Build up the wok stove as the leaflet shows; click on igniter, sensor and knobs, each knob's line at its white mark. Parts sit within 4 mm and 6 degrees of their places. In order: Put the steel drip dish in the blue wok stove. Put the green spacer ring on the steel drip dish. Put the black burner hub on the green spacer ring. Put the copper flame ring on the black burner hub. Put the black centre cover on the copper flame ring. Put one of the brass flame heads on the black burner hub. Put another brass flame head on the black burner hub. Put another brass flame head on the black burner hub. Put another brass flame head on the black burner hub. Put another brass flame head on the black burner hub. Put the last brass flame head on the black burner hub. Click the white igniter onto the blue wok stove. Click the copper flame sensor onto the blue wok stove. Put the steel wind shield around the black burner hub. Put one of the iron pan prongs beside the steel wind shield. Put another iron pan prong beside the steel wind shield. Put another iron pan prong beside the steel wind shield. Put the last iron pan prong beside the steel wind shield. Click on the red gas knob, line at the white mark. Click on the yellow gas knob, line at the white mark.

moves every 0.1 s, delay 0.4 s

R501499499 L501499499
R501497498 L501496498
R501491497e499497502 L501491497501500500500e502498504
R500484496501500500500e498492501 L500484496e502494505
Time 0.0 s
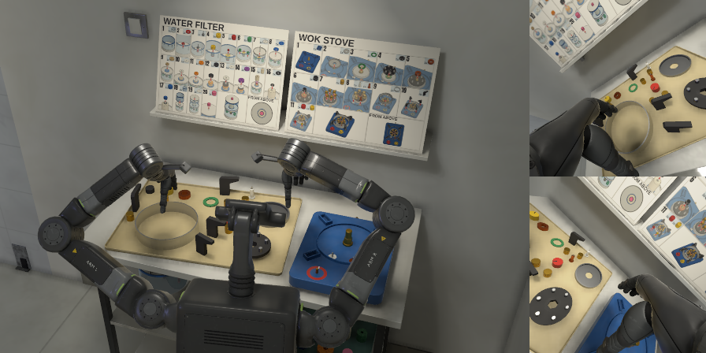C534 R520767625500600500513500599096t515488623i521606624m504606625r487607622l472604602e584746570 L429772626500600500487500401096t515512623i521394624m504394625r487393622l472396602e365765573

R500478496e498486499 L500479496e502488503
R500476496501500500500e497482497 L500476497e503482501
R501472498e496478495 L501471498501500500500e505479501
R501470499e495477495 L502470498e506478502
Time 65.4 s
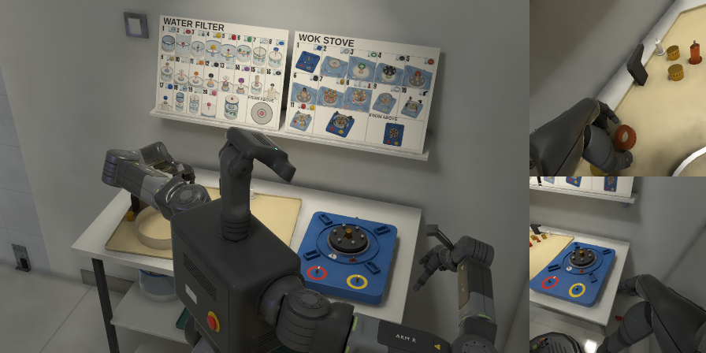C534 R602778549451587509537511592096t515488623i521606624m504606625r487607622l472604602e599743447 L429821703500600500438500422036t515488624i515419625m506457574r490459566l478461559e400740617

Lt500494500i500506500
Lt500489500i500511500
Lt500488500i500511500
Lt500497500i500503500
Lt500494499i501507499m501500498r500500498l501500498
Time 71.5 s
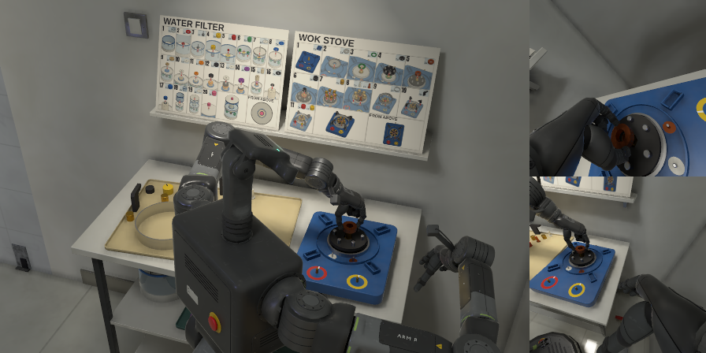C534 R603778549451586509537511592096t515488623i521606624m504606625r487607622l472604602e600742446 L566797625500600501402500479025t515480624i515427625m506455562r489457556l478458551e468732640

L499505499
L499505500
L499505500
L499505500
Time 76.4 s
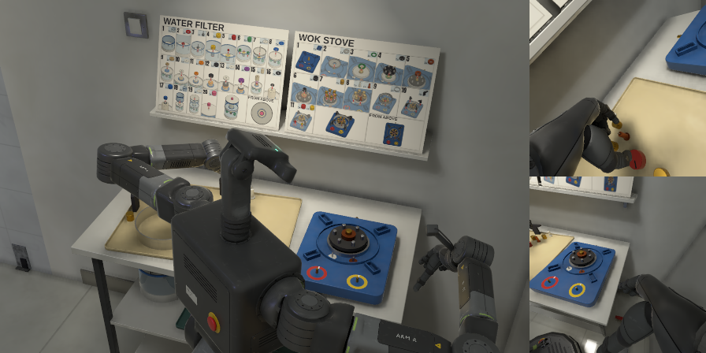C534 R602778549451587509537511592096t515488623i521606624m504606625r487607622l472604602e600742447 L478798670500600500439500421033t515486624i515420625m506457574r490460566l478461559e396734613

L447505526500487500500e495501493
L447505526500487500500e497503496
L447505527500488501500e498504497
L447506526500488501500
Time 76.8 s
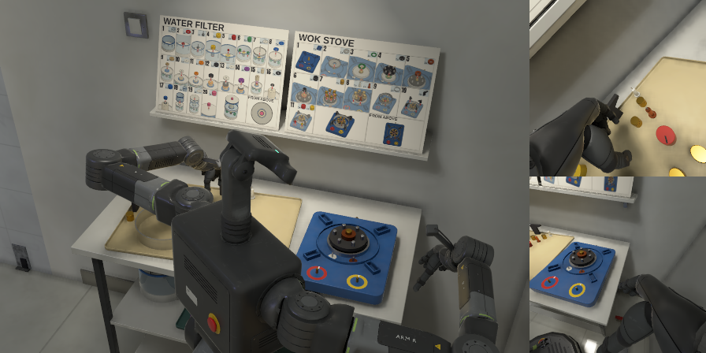C534 R602778549451587509537511592096t515488623i521606624m504606625r487607622l472604602e600742447 L457800681500600500453500412033t515486624i515420625m506457574r490460566l478461559e391734606

L449505526501488500500
L448505526501487500500
L448505526501488501500
L451505525500488501500
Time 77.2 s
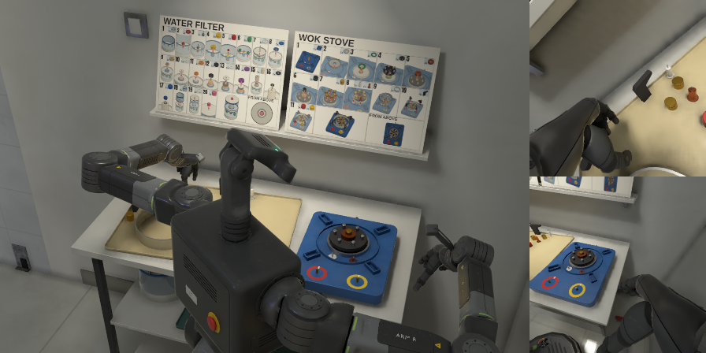C534 R602778549451587509537511592096t515488623i521606624m504606625r487607622l472604602e600742447 L435803692500600500469500405033t515486624i515420625m506457574r490460566l478461559e389735603

L455507523500489500500
L465512518501491500500
L474517513501494501500
L487521507e511512511
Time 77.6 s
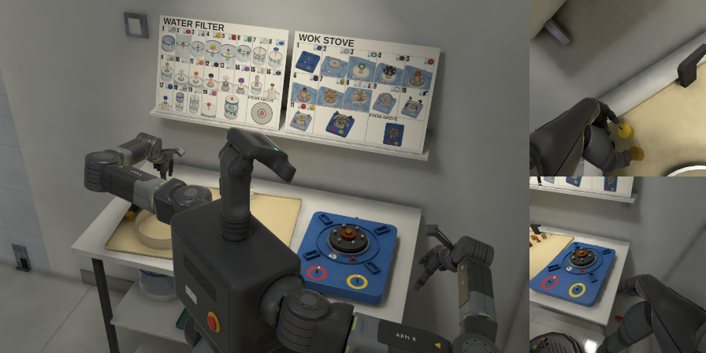C534 R602778549451587509537511592096t515488623i521606624m504606625r487607622l472604602e600742446 L414806702500600500485500401033t515486624i515420625m506457574r490460566l478461559e391736606

L495520503e509510510
L500513500
L501504500
hold
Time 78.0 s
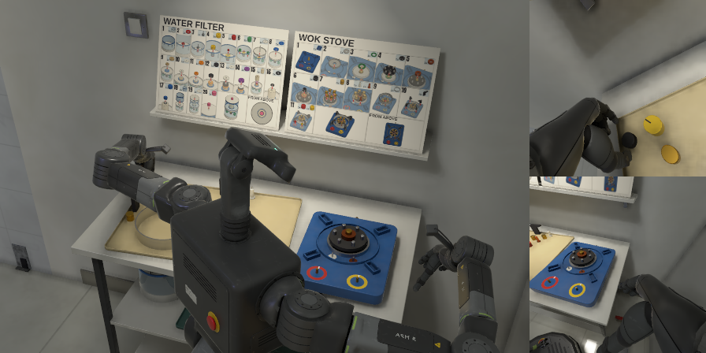C534 R602778549451587509537511592096t515488623i521606624m504606625r487607622l472604602e600742446 L399811710501600500498500400033t515486624i515420625m506457574r490460566l478461559e396738612

hold
hold
hold
hold
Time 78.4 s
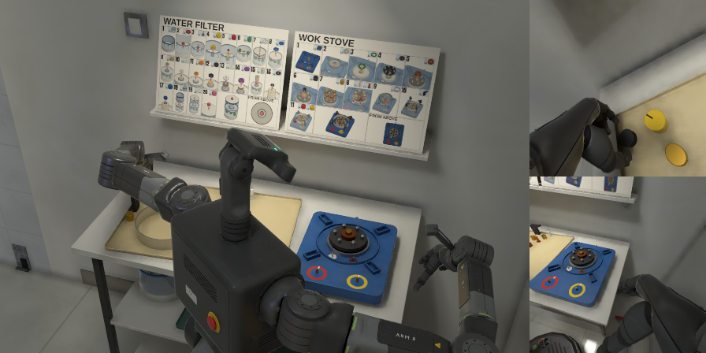C534 R602778549451587509537511592096t515488623i521606624m504606625r487607622l472604602e600742446 L397817711500600500498500400033t515486624i515420625m506457574r490460566l478461559e398740614

L502498499
hold
L502498498
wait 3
L501502499500499500500i500501500
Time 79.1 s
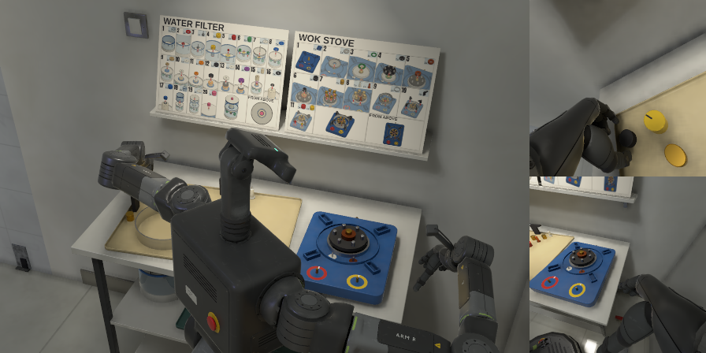C534 R602778549451587509537511592096t515488623i521606624m504606625r487607622l472604602e600742446 L397817711500600500498500400033t515486624i515420625m506457574r490460566l478461559e398740614

L501505499t501495500i501505500m500500499
L501508499t500498500i500502500m500499500
L501508499t500497500i500503500
L501508500t500492499i500508499m500500499r500500499l501499499
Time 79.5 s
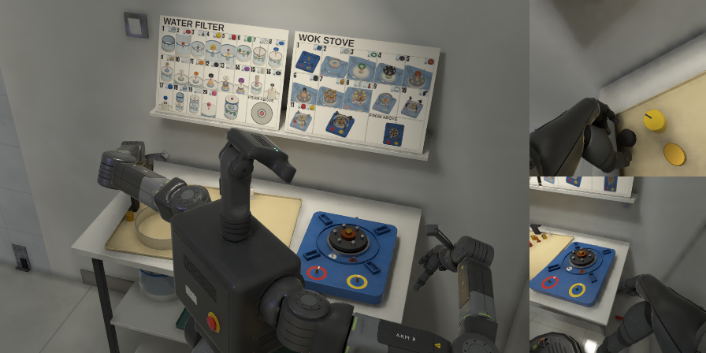C534 R602778549451587509537511592096t515488623i521606624m504606625r487607622l472604602e600742446 L397817711500600500498500400033t515486624i515420625m506457574r490460566l478461559e398740614

L501506500500500500500t500499500i500502500m500501500r500500501l501500500
Li500499500l500500501
L501500499m500500501r500500501l500500501
Lt500501500
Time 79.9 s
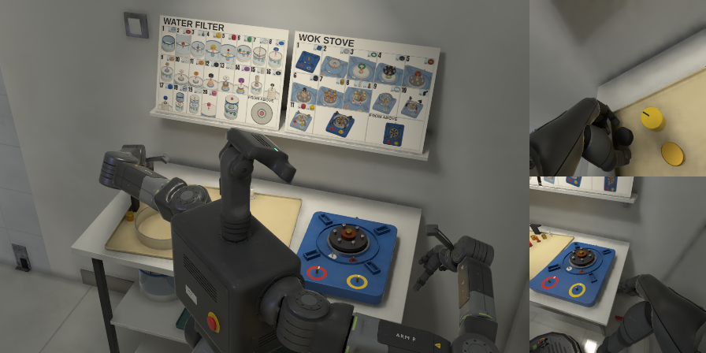C534 R602778549451587509537511592096t515488623i521606624m504606625r487607622l472604602e600742446 L397821711500600500499500400029t515483624i515424625m506456574r490460566l478461559e399741615

hold
L501498499
Lt500494500i500505500
Lt500489500i500511500
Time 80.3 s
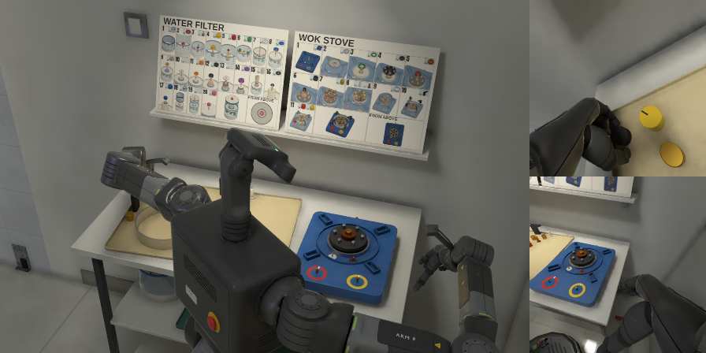C534 R602778549451587509537511592096t515488623i521606624m504606625r487607622l472604602e600742446 L398822711500600500499500400027t515482624i515425625m506457574r490460567l479461560e400742616

Lt500492500i500509500
Li500504499m500500499r500500499l500500499
Lt501492498i501508498m500500497r500500497l500500498
Lt502487496i502513496l501500497
Lt501487497m500500497r500500497
Lt501487497i502514497m500500497r500500497l501499497
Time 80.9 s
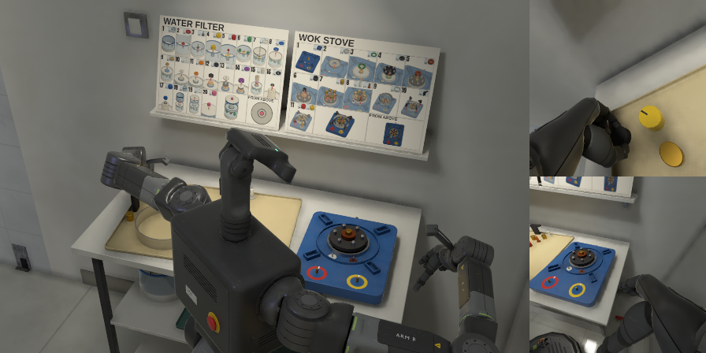C534 R602778549451587509537511592096t515488623i521606624m504606625r487607622l472604602e600742446 L398822711500600500499500400016t515475624i515431626m506457574r490460567l479461560e400742616

Lm500500497r500500497
Lm500500497r500500497l500500498
Lm500500497r500500497l500500498
L501497499
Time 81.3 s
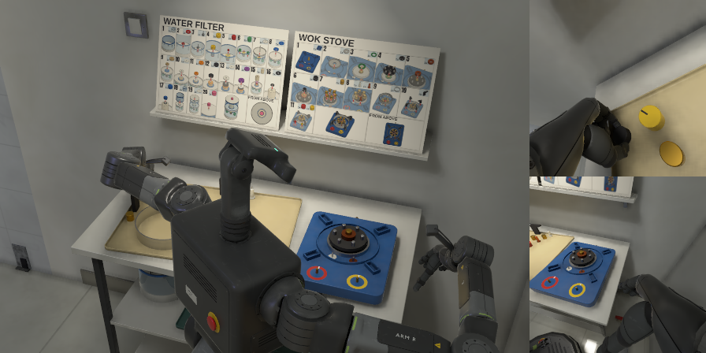C534 R602778549451587509537511592096t515488623i521606624m504606625r487607622l472604602e600742446 L398822711500600500499500400015t515474624i515432625m506457571r490460563l479461557e400742616

L502490499m500500497r500499497l500499498
L504481497
L512475493500502500500
L521474488500504500500m500499498r500499499l500499499
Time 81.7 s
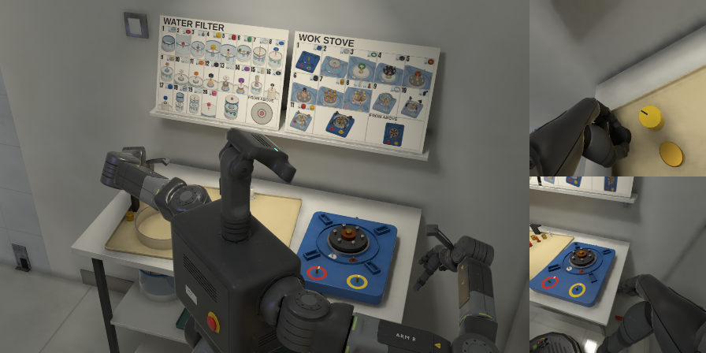C534 R602778549451587509537511592096t515488623i521606624m504606625r487607622l472604602e600742446 L398822711500600500499500400015t515474624i516433625m507456567r490460560l479460554e400742616

L533477483500506500500
L543481478500508500500
L550485475500509500500r499499499e488492484
L552488474500510500500e491497488
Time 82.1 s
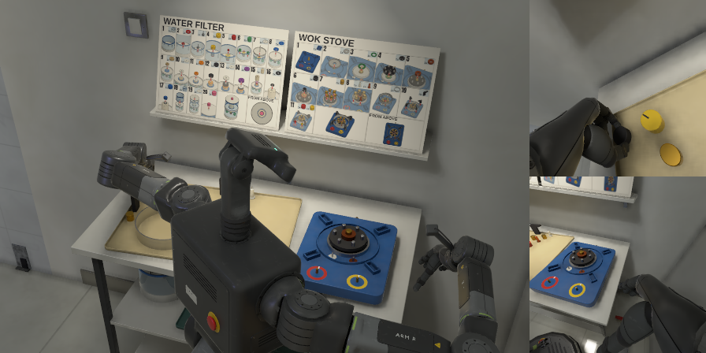C534 R602778550451587509537511592096t515488623i521606624m504606625r487607622l472604602e600742446 L399817710500600500498500400015t515474624i516433625m507456564r490459557l478459552e397739613

L553490473499510499500
L554490473499510499500
L553491473499510500500
L553491473500510500500
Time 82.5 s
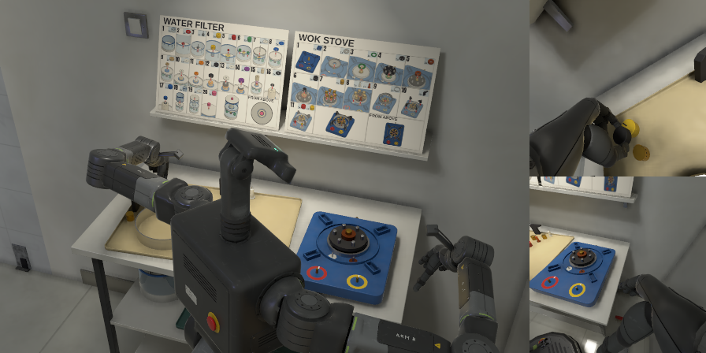C534 R602778549451587509537511592096t515488623i521606624m504606625r487607622l472604602e600742446 L415809702500600501488501401015t515474624i516433625m507455563r490458556l478459551e391734607

L553491473500510500500e502501503
L553491473500510500500e504502506
L553490473500510499500e507504509
L553491473499510499500
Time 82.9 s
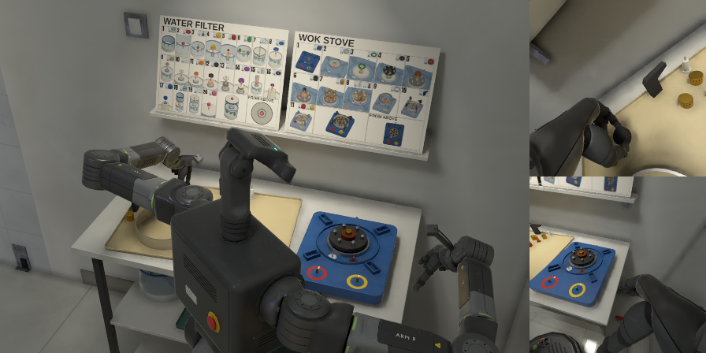C534 R602778549451587509537511592096t515488623i521606624m504606625r487607622l472604602e600742447 L435806692500600500475500403015t515474624i516433625m507455563r489458556l478459551e390733605

L553492473499510500500
L553492474500510500500
L553492473500510500500
L553492473500510500500
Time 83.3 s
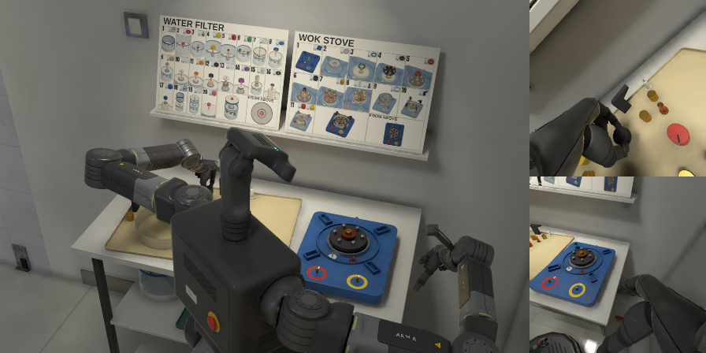C534 R602778549451587509537511592096t515488623i521606624m504606625r487607622l472604602e600741447 L456802681500600501462501407015t515474624i516433625m507455563r489458556l478459551e391733607

L554492472500510500500
L553493472500510500500
L553493473500510500500
L552494473499509500500
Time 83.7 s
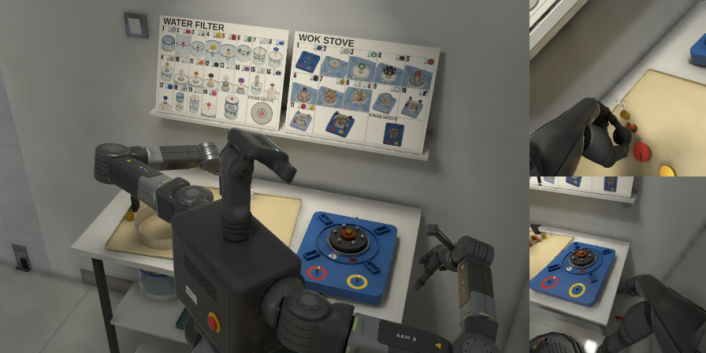C534 R602778549451587509537511592096t515488623i521606624m504606625r487607622l472604602e600742447 L477800671500600500450500413015t515474624i516433625m507455563r489458556l478459551e396733613

L552494473500509499500
L552494473500510499500
L553494472500510500500e544498524
L553494473500510500500
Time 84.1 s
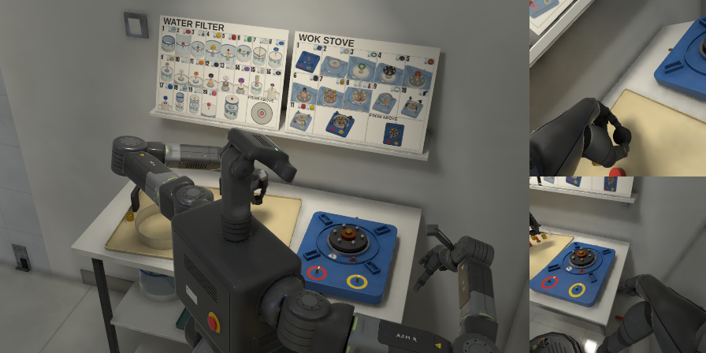C534 R602778549451587509537511592096t515488623i521606624m504606625r487607622l472604602e600742447 L498797660500600500438500421015t515474624i516433625m507455563r489458556l478459551e407733623

L552493473500510500500
L552495472500510500500
L552495472500510499500
L552495473501510499500e551495509
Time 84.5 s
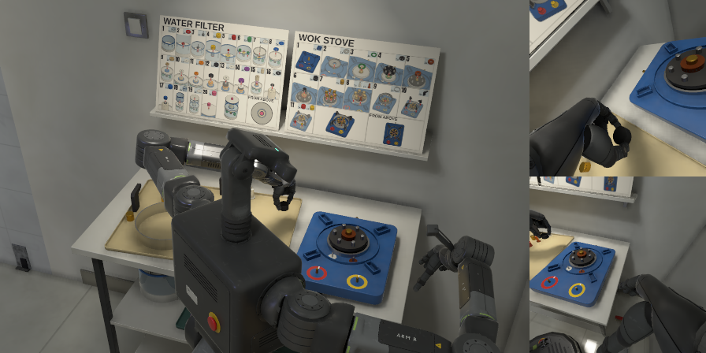C534 R602778549451587509537511592096t515488623i521606624m504606625r487607622l472604602e600742447 L519795649500600500429500430015t515474624i516433625m507455563r489458556l478459551e423734633

L548495475500509500500e550495505
L545495476500508500500e547497502
L539496479500507499500e541499499
L533500482501506499500
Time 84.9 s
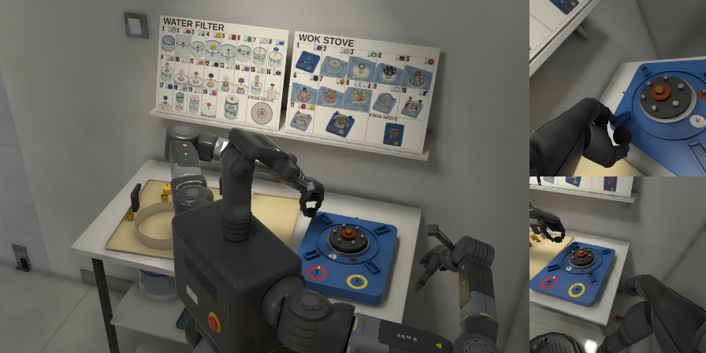C534 R603778550451586509537511592096t515488623i521606624m504606625r487607622l472604602e600742447 L540794638500600500420500441015t515474624i516433625m507455563r489458556l478459551e443733639

L525505486500505499500
L517510490500504500500
L508508495
hold
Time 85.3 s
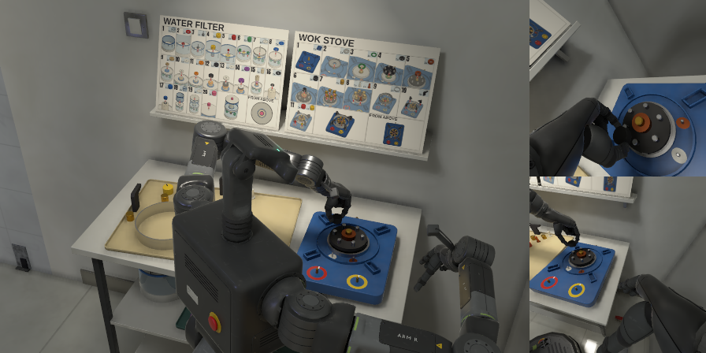C534 R603778549451586509537511592096t515488623i521606624m504606625r487607622l472604602e600742447 L559793629500600500413500450015t515474624i516433625m507455563r489458556l478459551e462731640

hold
hold
hold
hold
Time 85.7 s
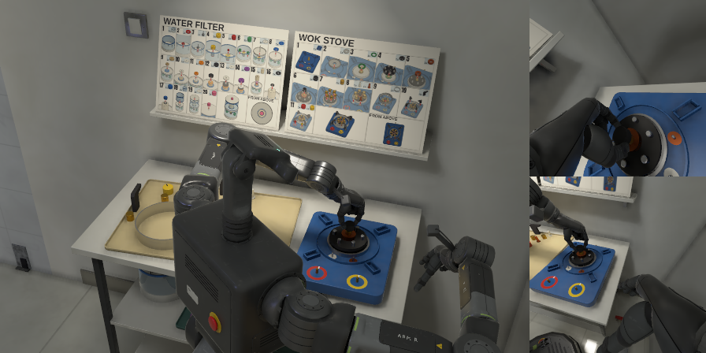C534 R603778549451586509537511592096t515488623i521606624m504606625r487607622l472604602e600742446 L567796625500600500411500455015t515474624i516433625m507455563r489458556l478459551e470733639

L498499500
hold
L498499500
hold
hold
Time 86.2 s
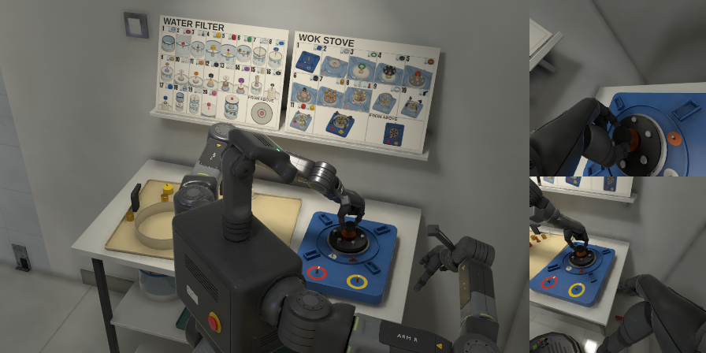C534 R603778549451586509537511592096t515488623i521606624m504606625r487607622l472604602e600742446 L567796625500600500411500455015t515474624i516433625m507455563r489458556l478459551e470733639

hold
L499500500
L499502500498500499500
L499504500
L499505499
L499504499
L499505499
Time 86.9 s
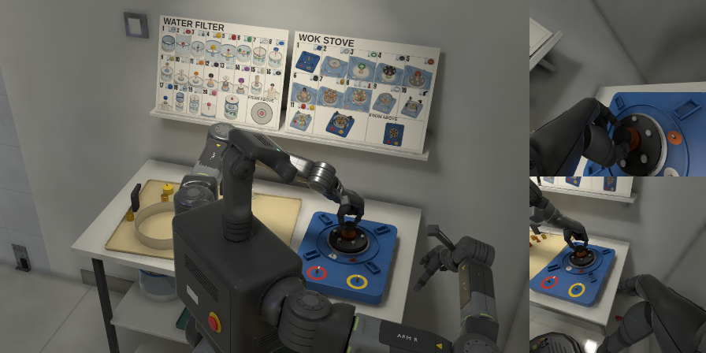C534 R603778549451586509537511592096t515488623i521606624m504606625r487607622l472604602e600742446 L566796625500600500411500455015t515474624i516433625m507455563r489458556l478459551e470733639

L499505499
L499505499
L500505500
L499504500
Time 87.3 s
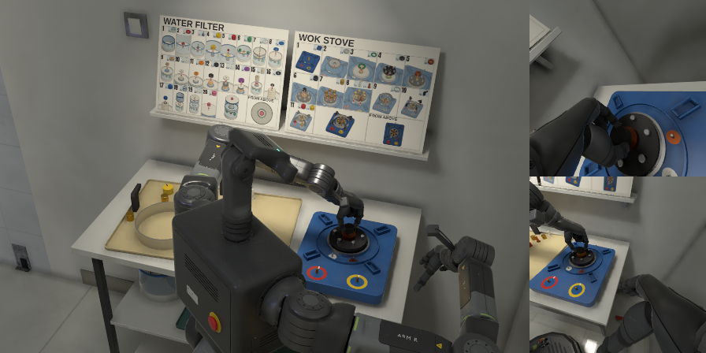C534 R603778549451586509537511592096t515488623i521606624m504606625r487607622l472604602e600742446 L566798625501600498411500455015t515474624i516433625m507455563r489458556l478459551e469734639

hold
hold
L499502500t500488497i501511497r500499500
L499503500t500495499i501505499
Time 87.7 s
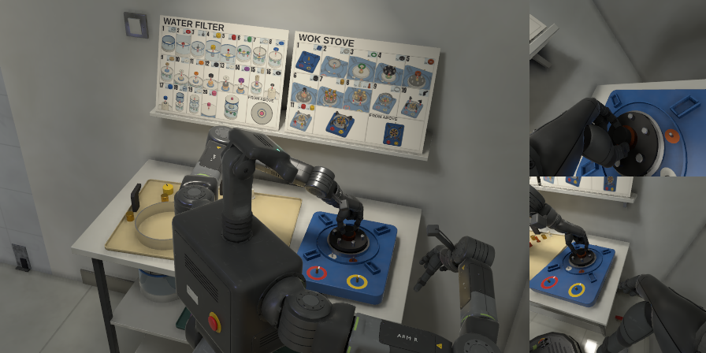C534 R603778549451586509537511592096t515488623i521606624m504606625r487607622l472604602e600742446 L566801625501600498411500455015t515474624i516433625m507455563r489458556l478459551e470736639

L499502500t500501500i500499500r500501500
Lr500501500
L498499499t500501500i500498500
L499495499t500502500i500498500
L498487500t500504500i500495500m500500501
L497480501500499500500t500504500m500501505r500501502l500501504
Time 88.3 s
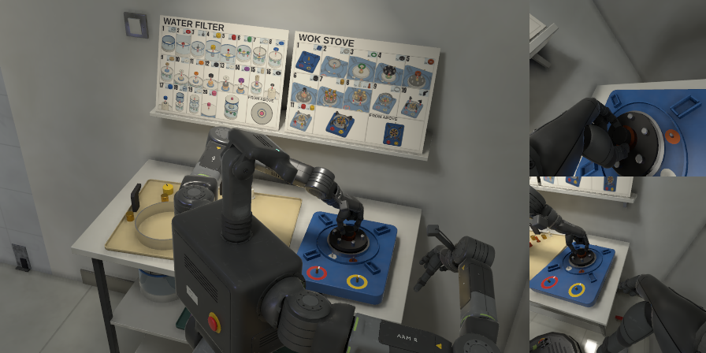C534 R603778549451586509537511592096t515488623i521606624m504606625r487607622l472604602e600742447 L566801625501600498411500455017t515475624i516433625m507455563r490458556l478459551e470736639

L489478508500496500500t500502500m500500506r500501506l500501503
L480482515500492500500t500501500m500500506l501502506e481490502
L468490525500488500500m500500506l501501504e471494502
L460498532500485500500m500501505r500500502l500500503e464499501
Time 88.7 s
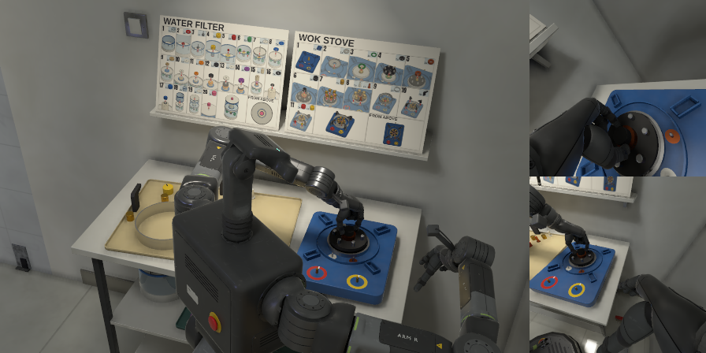C534 R603778549451586509537511592096t515488623i521606624m504606625r487607622l472604602e600742446 L566800625501600498411500455021t515478624i516429625m507455563r490458556l478459551e469735639

L455504536500483500500r500500502l500500502e459502500
L454505537500483500500r500500502e458500498
L454506537500483501500r500500502
L454505537501483501500r500500502l501500501
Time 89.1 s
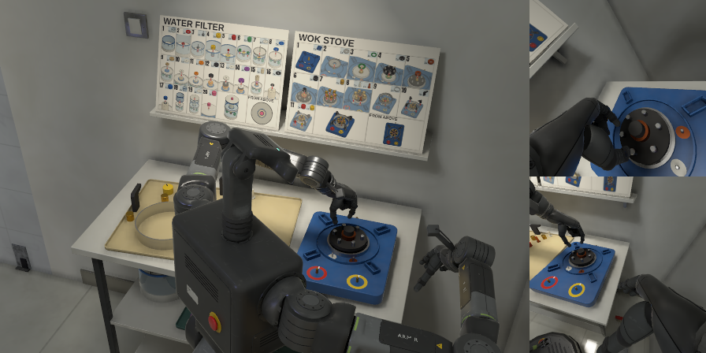C534 R603778549451586509537511592096t515488623i521606624m504606625r487607622l472604602e600741446 L559793631501600499415500447024t515480624i515426626m507456571r490460562l478461557e462732640

L454507536501483501500
L454508536501482500500
L454509537500482500500
L454510537500483500500
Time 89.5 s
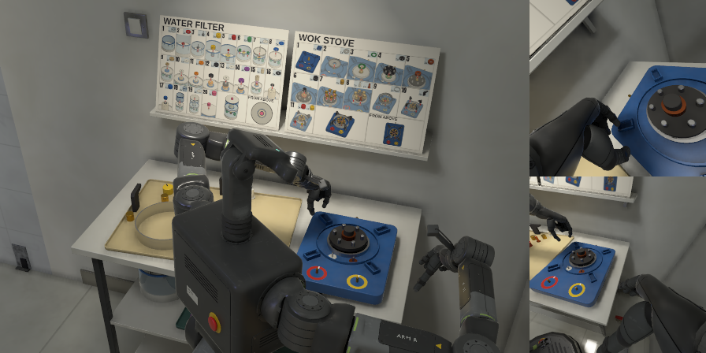C534 R603778549451586509537511592096t515488623i521606624m504606625r487607622l472604602e600742447 L541795646501600499430500428024t515480624i515426626m507457574r490460565l478461559e446733640

L455510536500483501500
L455511536501483501500
L455511536501483501500
L455512535500483500500
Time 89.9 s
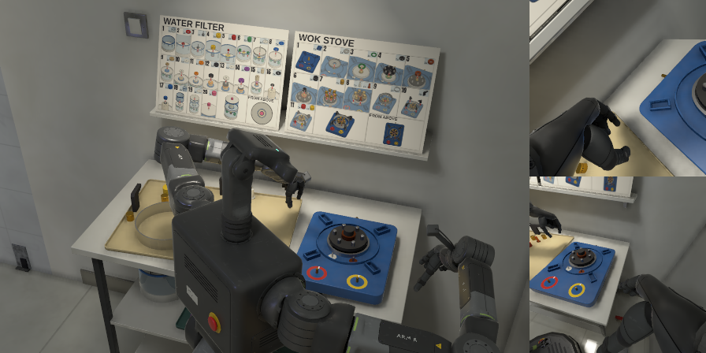C534 R603778549451586509537511592096t515488623i521606624m504606625r487607622l472604602e600742447 L525798659501600500447500415024t515480624i515426626m507457574r490460566l479461560e432734636

L458511533500484500500
L462511530501485500500
L468511526501487501500
L473512522500489501500
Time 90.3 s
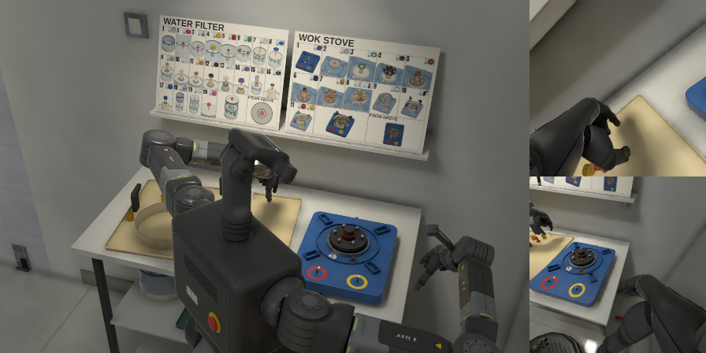C534 R603778550451586509537511592096t515488623i521606624m504606625r487607622l472604602e600742447 L505803676501600500471500404024t515480624i515426626m507457574r490460566l479461560e423735633

L481515515500493501500
L489517508501496500500
L496512502
hold
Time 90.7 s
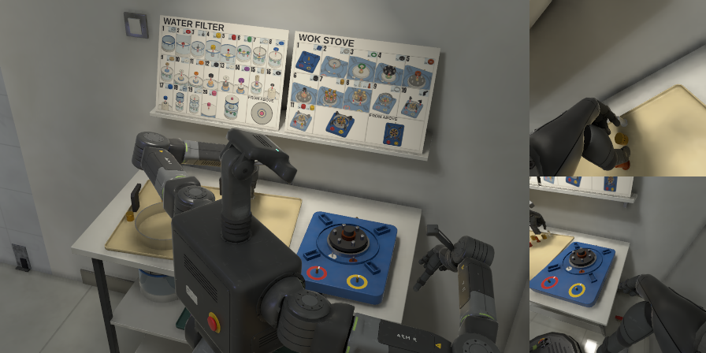C534 R602778550451586509537511592096t515488623i521606624m504606625r487607622l472604602e600742447 L490808688501600500492500400024t515480624i515426626m507457574r490460566l479461560e419735631

L500498499500500500500
L500498499
hold
L501500498t500498500i500503500
